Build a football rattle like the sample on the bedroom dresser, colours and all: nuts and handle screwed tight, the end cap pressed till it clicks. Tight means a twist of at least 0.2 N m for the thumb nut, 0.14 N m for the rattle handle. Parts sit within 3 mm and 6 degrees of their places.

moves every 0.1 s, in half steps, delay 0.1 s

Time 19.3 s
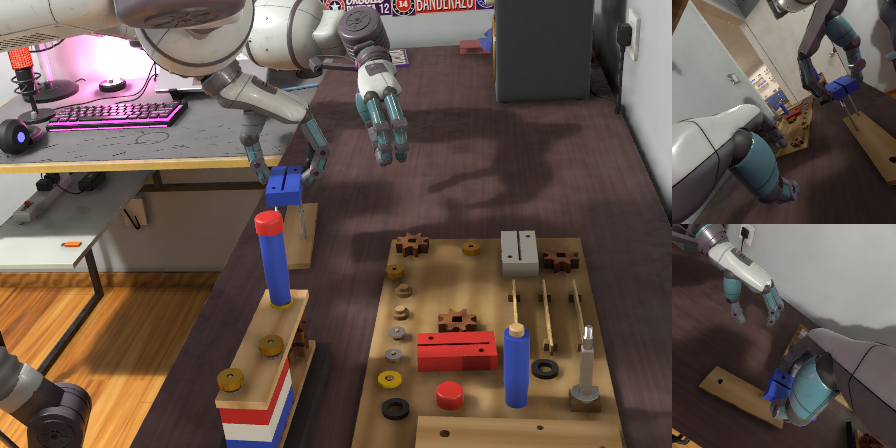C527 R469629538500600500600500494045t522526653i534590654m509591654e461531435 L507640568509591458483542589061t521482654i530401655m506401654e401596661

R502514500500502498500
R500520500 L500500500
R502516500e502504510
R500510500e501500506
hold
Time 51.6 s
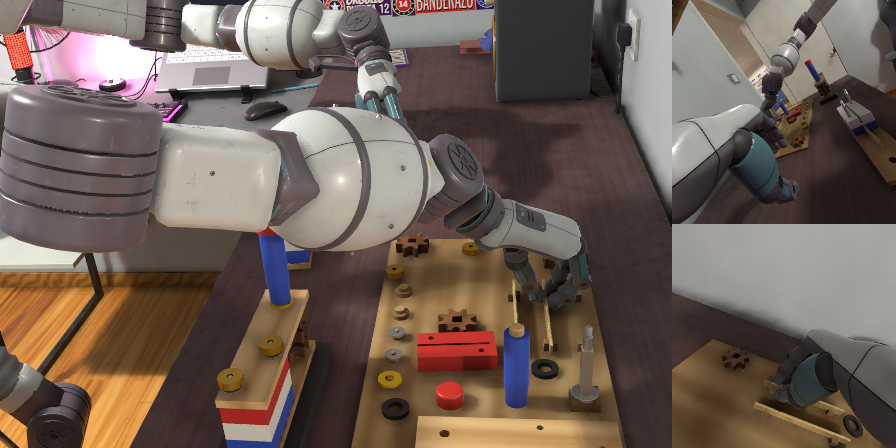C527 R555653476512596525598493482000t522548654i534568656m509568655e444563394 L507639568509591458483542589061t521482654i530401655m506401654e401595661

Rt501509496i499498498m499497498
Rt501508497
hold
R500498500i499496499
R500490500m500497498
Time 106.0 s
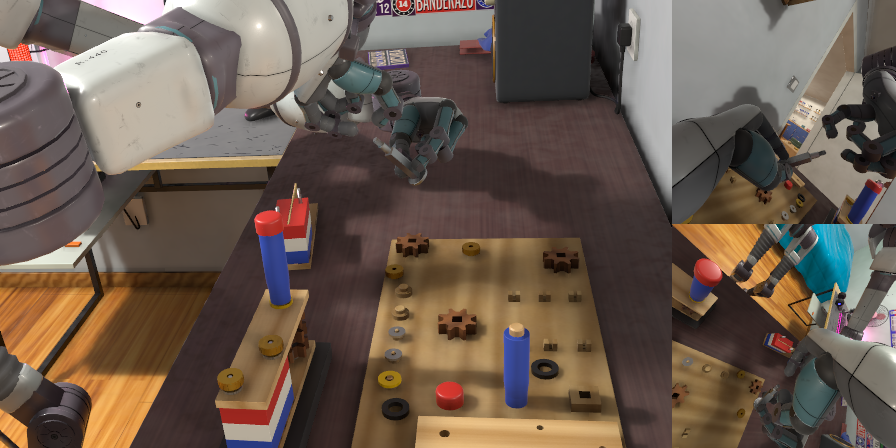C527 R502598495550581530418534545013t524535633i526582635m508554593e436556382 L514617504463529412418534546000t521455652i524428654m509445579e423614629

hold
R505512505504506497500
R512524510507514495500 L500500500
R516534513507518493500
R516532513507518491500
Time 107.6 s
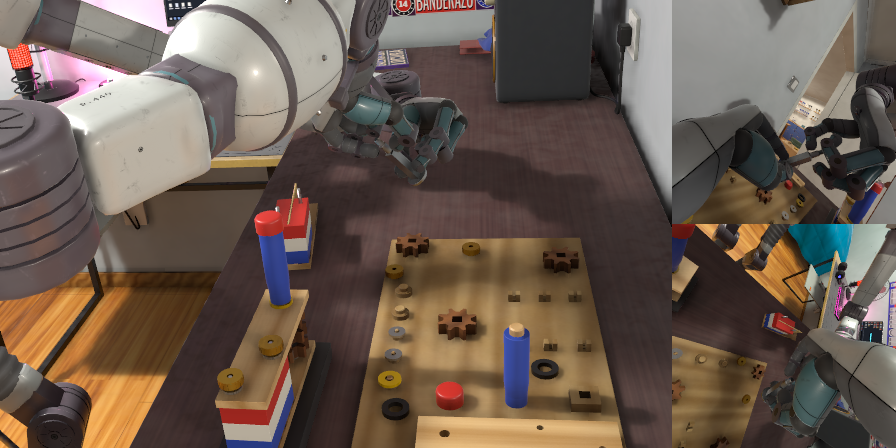C527 R509608499561575526429536561013t524535633i526582635m508554593e434562381 L514618504463529412418534546000t522455653i524428654m509445578e423614629

R513514504503500504500
R513512504e505502507
R509508503e505496505
hold
hold
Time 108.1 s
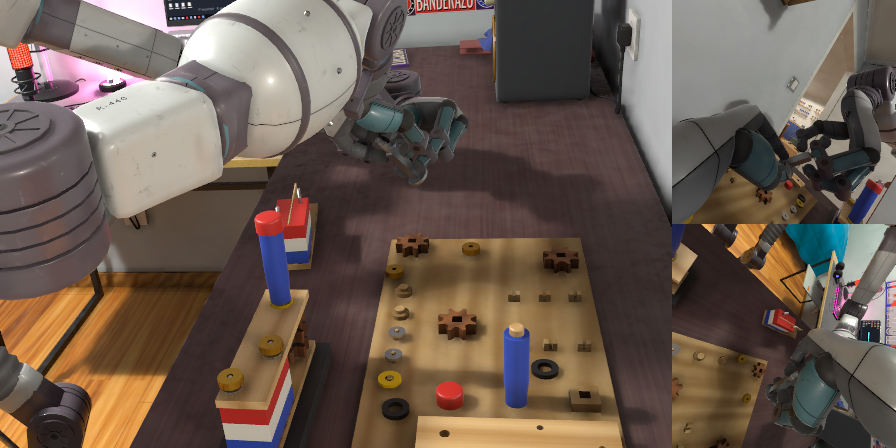C527 R511611500559576528428534561013t524535633i526582635m508554593e436563383 L514618504463529412418534546000t522455653i524428654m509445578e423614629

hold
hold
Rt500503500i500497500
Rt500505500i500495500
hold
Ri501495500
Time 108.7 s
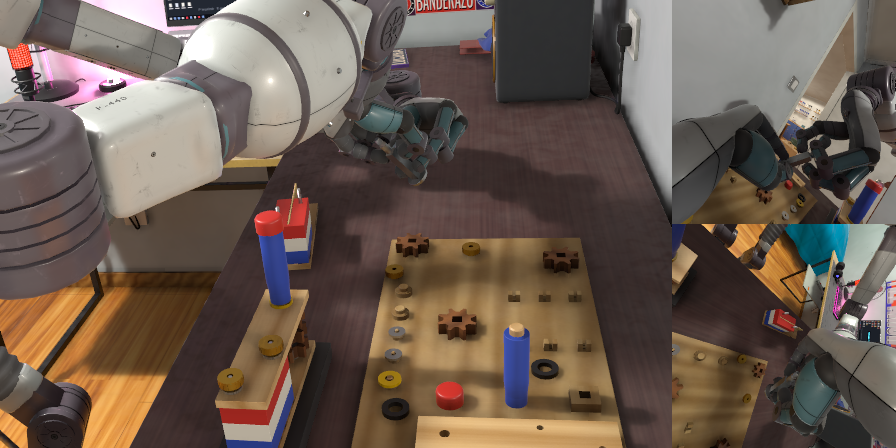C527 R511611500559576527429534561008t524538633i526579635m508554593e436563383 L514618504463529412418534546000t522455653i524428654m509445578e423614629

Ri501495500
Rt500501500i501495500
Rt500502500i500495500
Rt500503500i500495500
Rt500504500i500495500
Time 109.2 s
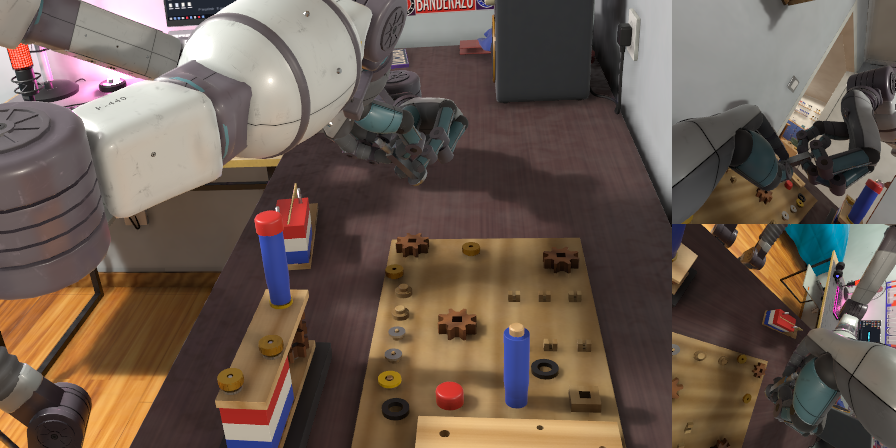C527 R511611500559576527429534561002t524541633i527572635m508554593e436563383 L514618504463529412418534546000t522455653i524428654m509445578e423614629

Rt500500499i500499500
Rt500502498i500498498m500500499
Rt501505497i501495496m500499496
Rt501507497i501494496
Rm500500496
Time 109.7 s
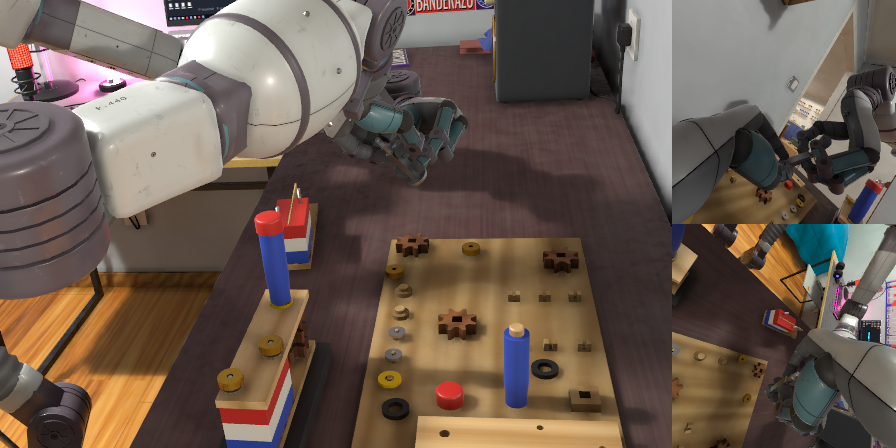C527 R511611500559576527429534561000t524542633i527570635m508554591e436563383 L514618504463529412418534546000t522455653i524428654m509445578e423614629

Ri501494498m501500496
Rm501500496
Rm500500496
Ri501494497m500500496
hold
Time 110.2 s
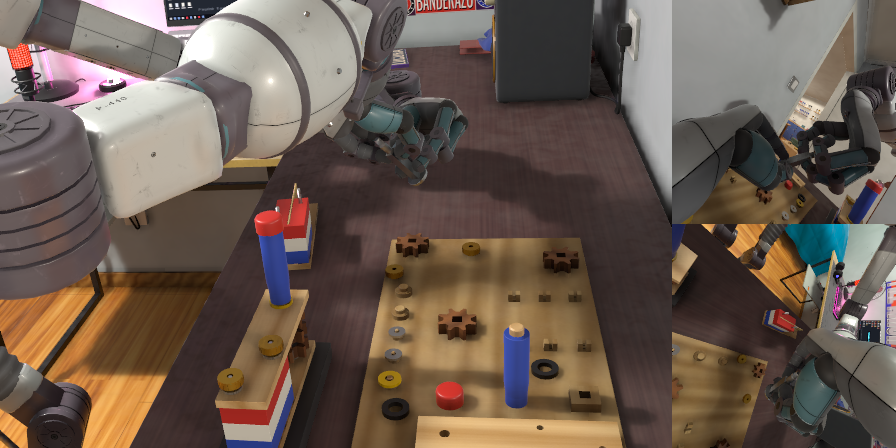C527 R511611500559576528428534561000t524542633i527570635m509553585e436563383 L514618504463529412418534546000t522455653i524428654m509445578e423614629

Rm500500496 Lt503488497i501510497
Lt501496499i500503499
L500500500500498500500t500501500i500499500e493512497
Rm500502498 Le493516493
L500500500498500500500t500501500
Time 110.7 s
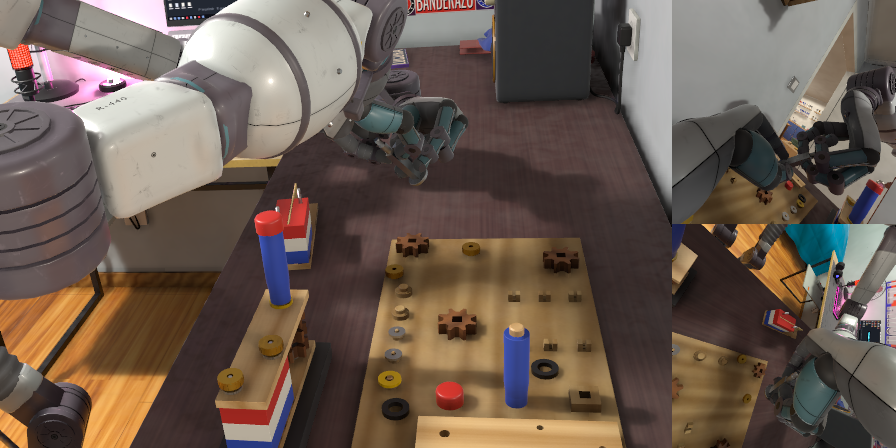C527 R511611500559576528428534561000t524542633i527570635m509554580e436563383 L514617504464529411418534545000t522456653i524427654m509445578e422614629

Li500499500
L498502500500500500500t501503500i500497500
Lt500508500i499492500m500501503
L501498504t500511500i498489500m500500505
L507494517m500503507
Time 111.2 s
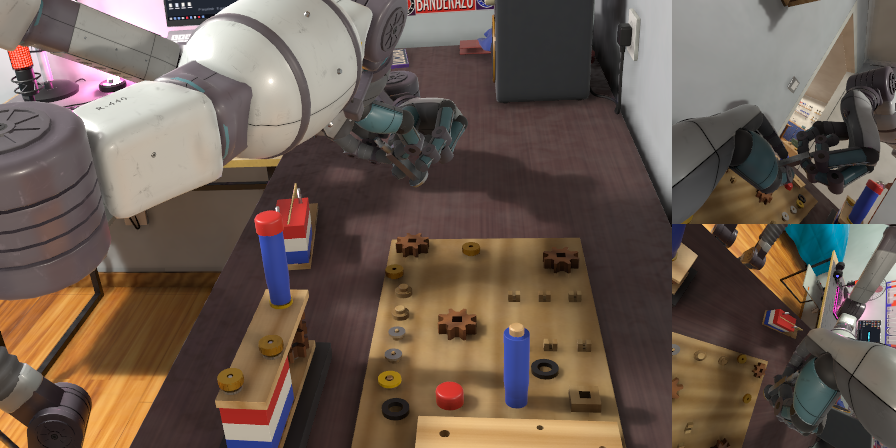C527 R511611500559576527429534561000t524542632i527570635m509556579e436563383 L514618504464529411418534545008t522461653i524421654m509445580e421616628

L516490534t500506500i499496500m500501509
L520486547m500500506
L521484549m500499505
L520484545
L517488538m500500503
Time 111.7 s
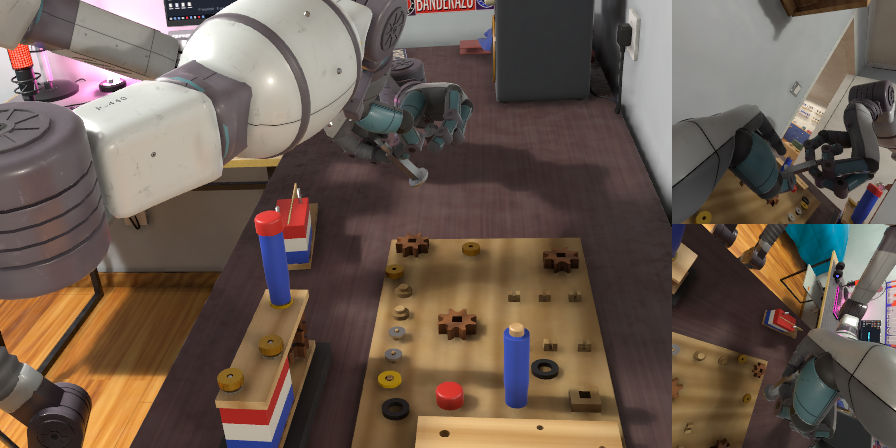C527 R511611500559576527429534561000t524542632i527570635m509556579e436563383 L518615512464528411418534545019t521469653i522415655m509446589e421614630

L510492523m500499503
hold
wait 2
L500500500t500501501i500498501m500500501
Lt500511502i500487502m499499513
Lt500526502i502474502m498488537
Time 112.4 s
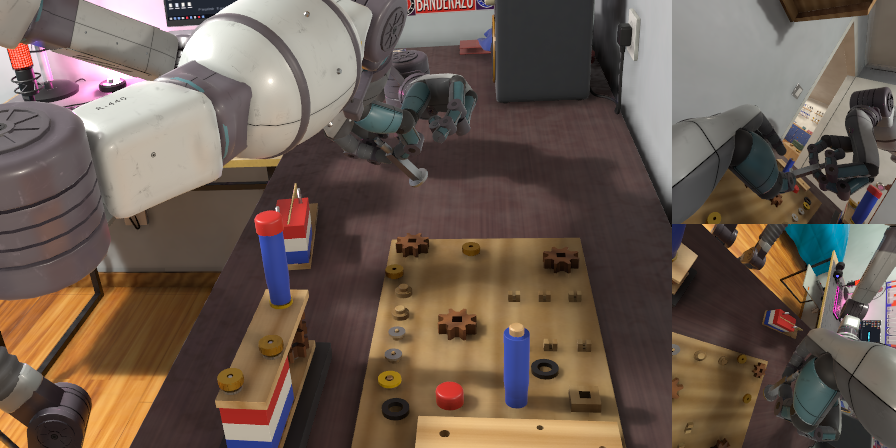C527 R511611500559576527429534561000t524542632i527570635m509556579e436563383 L520613517464529411418534545020t521469653i522414655m509445593e421613632

Lt500534500i506464499m496454556
Lt500533497i505469497m497429547
Lt500522496i506482497m499436524
Li503492498m501469504
Lt500505499m501487499
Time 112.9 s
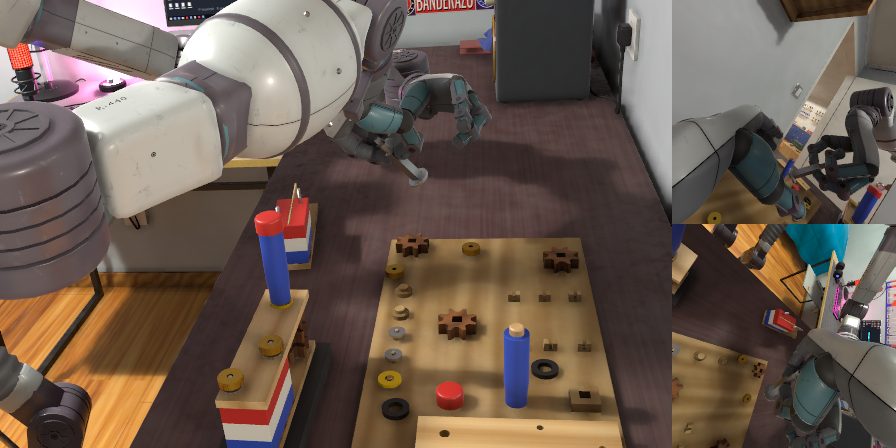C527 R511611500559576527429534561000t524542632i527570635m509556579e436563383 L520613517464529411418534545111t521509653i528373654m505382655e421613632

hold
hold
Lm500499500
hold
Re500490498
Re502472498
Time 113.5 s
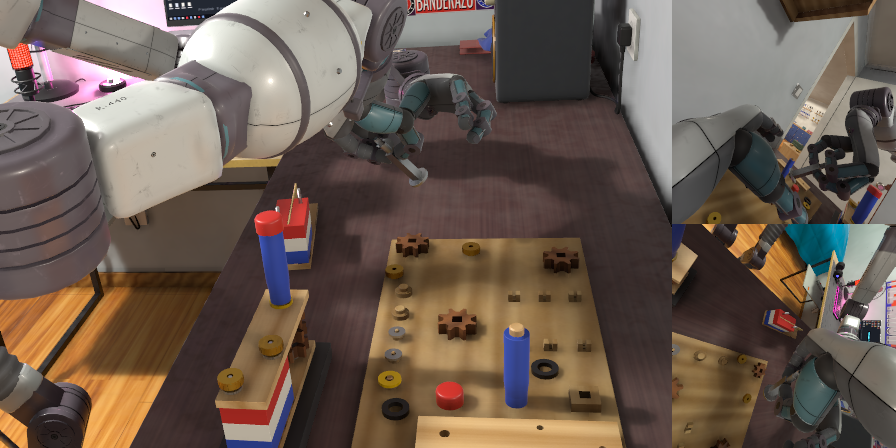C527 R511611500559576527429534561000t524542632i527570635m509556579e436563383 L520613517464529411418534545119t521514652i530370654m506370654e421613632

Re501454496
Re501446496
Re502446498
Re502446500
Re503446504
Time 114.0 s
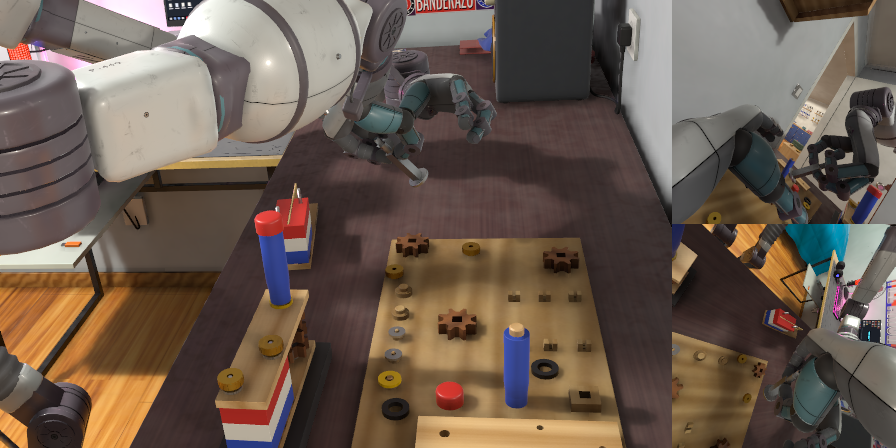C527 R511611500559576527429534561000t524542632i527570635m509556579e436553382 L520613517464528411418534545119t521514652i530370654m506370654e421613632

Re500448502
Re501456504
R500502498
R500498498t500505498i501493496
hold
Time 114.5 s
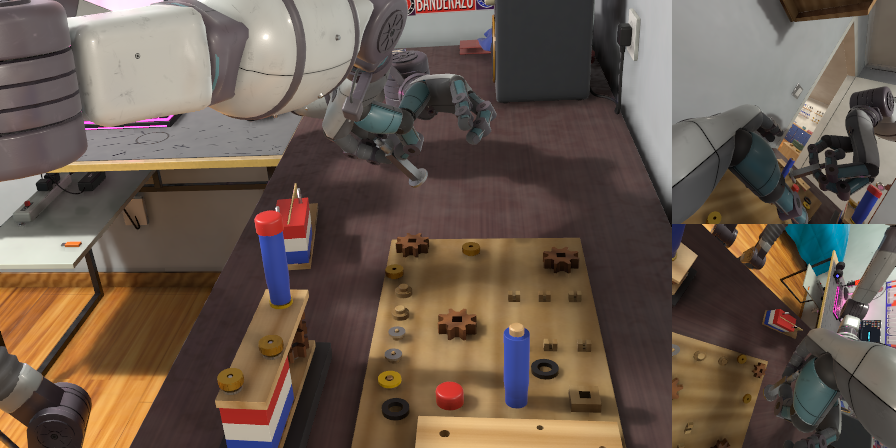C527 R511611501559576528429534561000t524543632i527570635m509556579e437542383 L520613517464528411418534545119t521514652i530370654m506370654e421613631

hold
hold
hold
R492476515499514504500 L499482504502502500500t500497501i500507501m500504500
R485456533497530509500e512444522 L497468509506504497500t500493501i500510501m500508500
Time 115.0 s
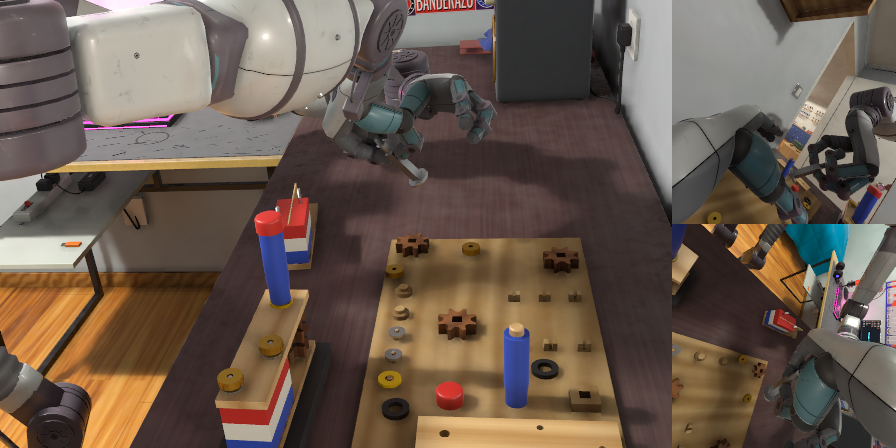C527 R511611500559576527429533562000t524542632i527570635m509556579e436542383 L520613517464529411418534545119t521514652i530371654m506370654e421613631

R476462551498546513500e519418537 L496470523510506490500t500490501i500512500m500511500
R467490556498556514500e522418547 L490488536518508485500t500489501i500510500m500511501
R465510559499562516500 L489500542522510484500t500490500i500510500m500511500
R469510558501562516500 L491500542523510482500t500489500i500511500m500511500e505456532
R469512556503564518500 L491510540523510480500t500489500i500511500m500511500e503462528
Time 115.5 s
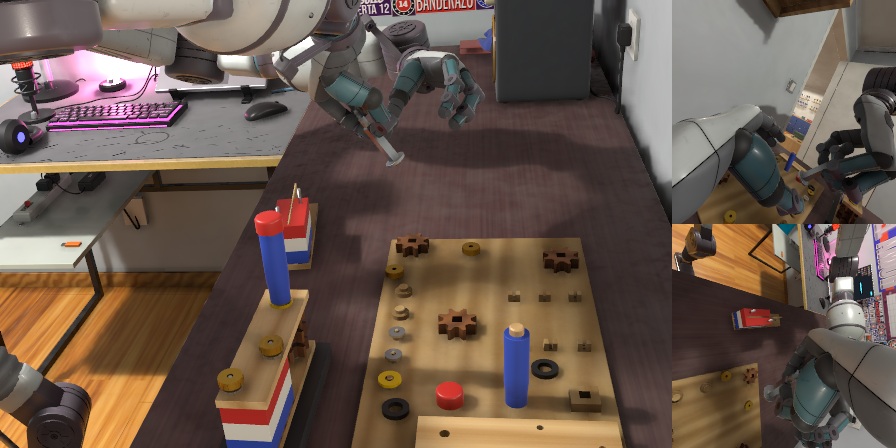C527 R504607512556583500459528587000t524543632i527570635m509556579e441526392 L518609525462543418424536554092t521499653i530388655m506386654e422606637

R467514556505564517500 L489514544523510478500t500489500i500511500m500511500e498468527
R465512559505564517500e531498553 L487518545523512478500t500489500i500505500m500511500e496472523
R464514563507566517500e539552540 L486516549522512474500t500491500i500505500m500505500
R466518563511570516500e540594532 L486520551522512472500t500497500m500504500e495486517
R468518564513574514500t501505499e541612536 L486522551523512470500t500498500e484480527
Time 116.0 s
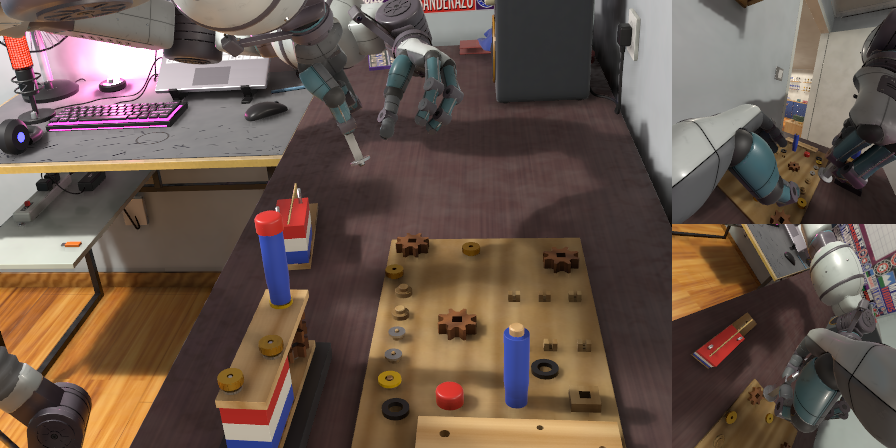C527 R495611526535591477508521597000t524543632i527570635m509556579e449522406 L515615537466565432437538568064t521484653i530400654m506400654e421598643

R463518567516580513500e540632544 L483524556523514468500t500496500i500504500m500503500e479478532
R456520572518586513500e536618559 L478526563522514462500t500501500i501500500m500501500e472478539
R452522575522590510500 L477528569520516460500t500498500i500501500m500501500
R454520577523592506500 L477526569517516459500t500501500i500498500
R452524575523592502500 L477530569515514459500
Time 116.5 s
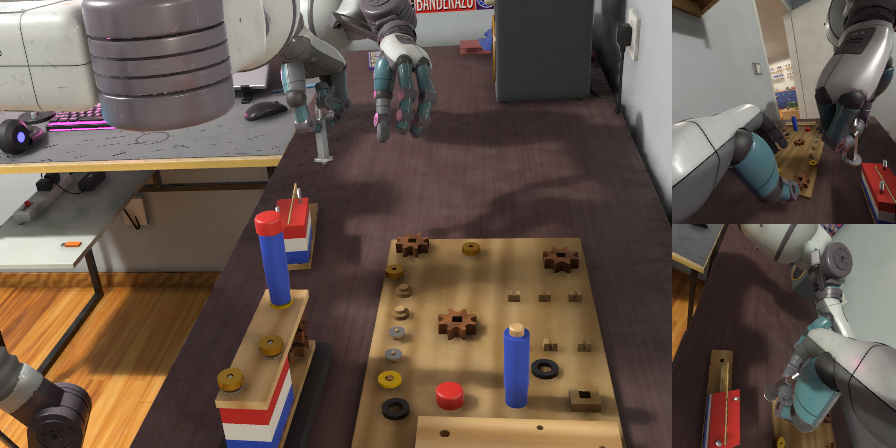C527 R484616543506597478570512571000t524542633i527570635m509556579e458549419 L511622552483584449459540582060t521482653i530403654m506402654e415594652

R448526576524592498500e528552605 L477538565513514459500i500499500m500499500
R446528576524592496500e524552616 L481542564511512460500e448502537
R452540565521578492500e517540611 L484550549507510468500e458506525
R464554549515560493500e509538590 L489554532503506481500
R478564526507534495500 L494552513501504492500
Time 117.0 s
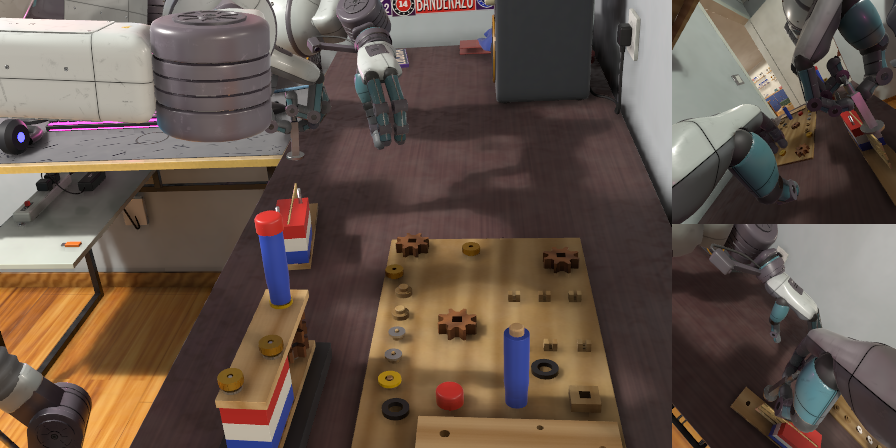C527 R472624561498600499600502506000t524542633i527570635m509556579e464562444 L507632568507591458481542589061t521482653i530402654m506401654e402595660

R491566510502516498500 L501542504
R500562500 L502522498
R500558498e495530505 L500508498
R498554500e496524501
R496550501e496522501
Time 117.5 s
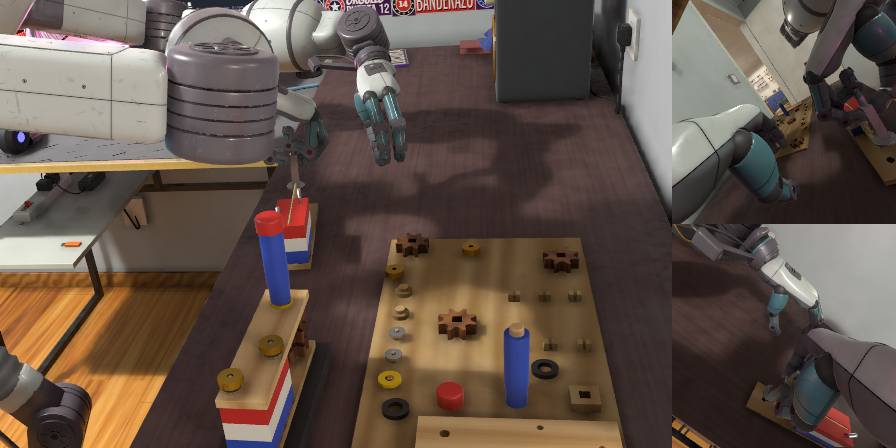C527 R470640563500600501600500495000t524542633i527570635m509556579e463571451 L506639568508590458483543589061t521482653i530402654m506401654e400598660

R498534500
hold
hold
hold
hold
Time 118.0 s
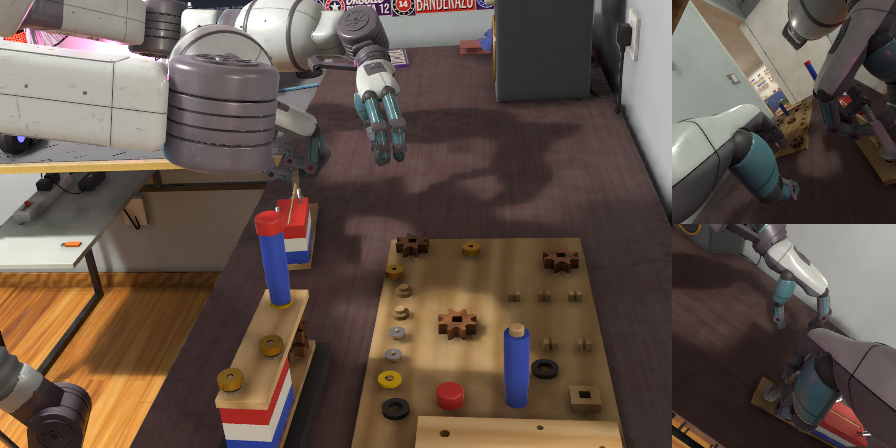C527 R470645563500600501600500495000t524542633i527570635m509556579e462575452 L506639569508591458483542589061t521482653i530402654m506401654e400598660

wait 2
R502506498495506497500
R503510495490510491500
R502514498490508491500
R502514500
R502516500498502498500
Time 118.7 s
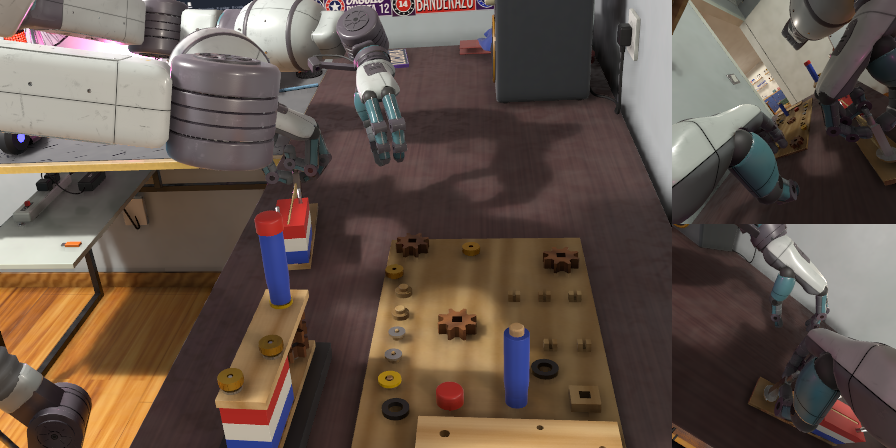C527 R471647563504600497599496491000t524542633i527570635m509556579e462575456 L506639569508591458483542589061t521482653i530402654m506401654e400598660

R500514500
Rt502506498
hold
R500500500
hold
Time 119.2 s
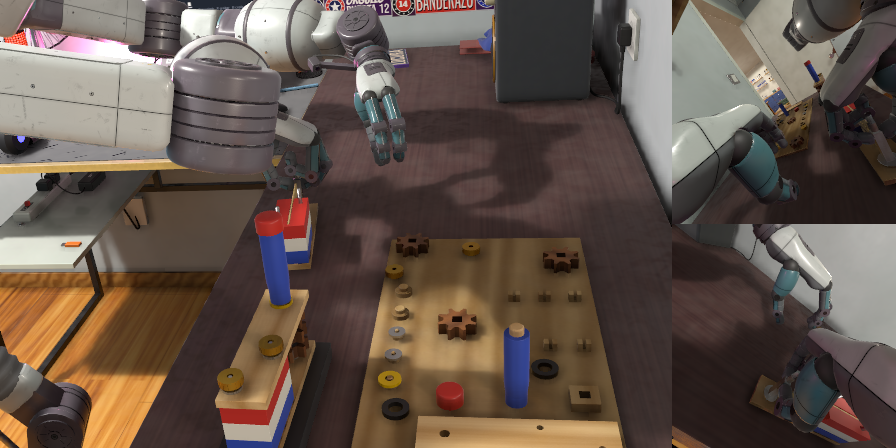C527 R471649563504600495599495490000t524542633i527570635m509556579e462577457 L506639569508591458483542589061t521482653i530402654m506401654e400598660

hold
Rt501503499i501497498
Rt500500501i500499500
Rt500499500i500501500
Rt500499500
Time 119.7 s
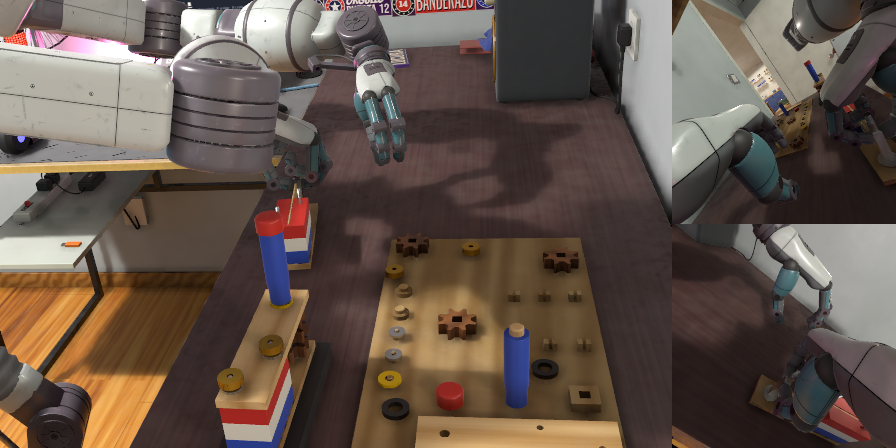C527 R471650563504600496599495490000t525542633i527570635m509556579e462577456 L506639569508591458483542589061t521482653i530402654m506401654e400598660

Rt500499499i500501499
Rt500499500i500501500
Rt500495500i499506500m500500501
R500494500t500490501i498511500m500499506
R500470500t500489501i498513500m500498509e504480499
R502438498t500489500i499512500m500498509e507462495
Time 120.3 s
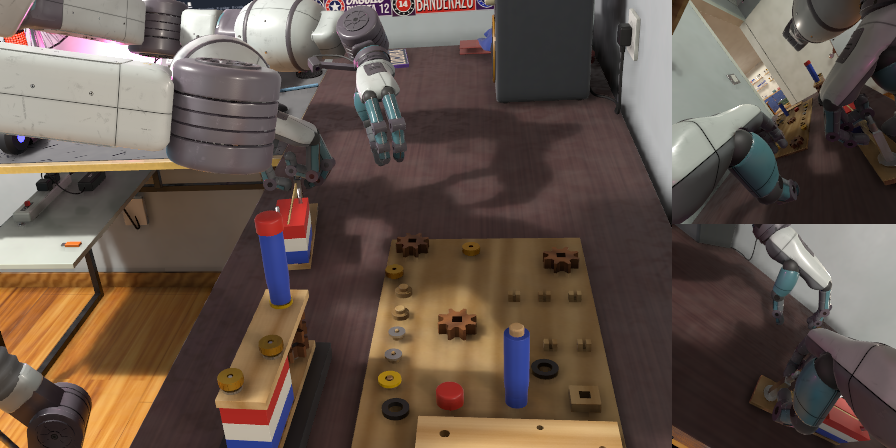C527 R471649563504600495599495490013t524534633i526579635m509555582e462577456 L506639569508591458483542589061t521482653i530402654m506401654e400598660

R509410484502498500500t500490502i499511500m500500507e508446474 L500500500
R520404464502492502500t500494500m500501505e506440440
R542438426507484503500t500498500m500501504e493454390
R559482395509478503500e477474344
R568512375511476502500t500501499e460492322
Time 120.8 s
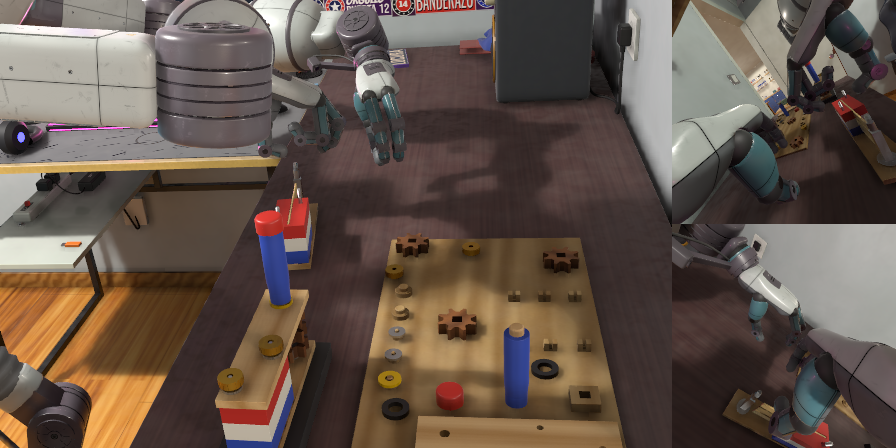C527 R476631553504600498600496497029t524524634i525592635m509554592e463565445 L506639569508590458483543589061t521482653i530402654m506401654e400598660

R570516374513474502500t500500499e446492325
R568518377513474504500e433494333
R568516377513472504500e425492346
R568518377511472504500e421494359
R570520374511474506500e420494376
